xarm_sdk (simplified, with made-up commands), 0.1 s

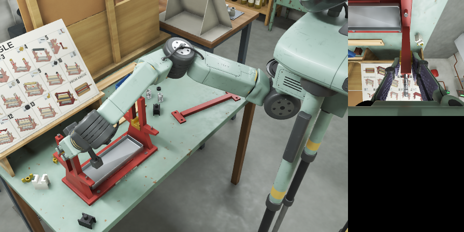R 594 562 211, 66 0 -75, 0 100 0, 27. Base. Camera -60 851 928, 49 -56 -67, -75 -66 0
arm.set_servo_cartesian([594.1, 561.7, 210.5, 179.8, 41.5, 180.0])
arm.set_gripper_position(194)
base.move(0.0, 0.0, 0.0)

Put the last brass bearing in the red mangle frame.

arm.set_servo_cartesian([594.4, 561.3, 190.7, 179.6, 43.2, 179.8])
arm.set_gripper_position(167)
base.move(0.1, 0.1, 0.0)
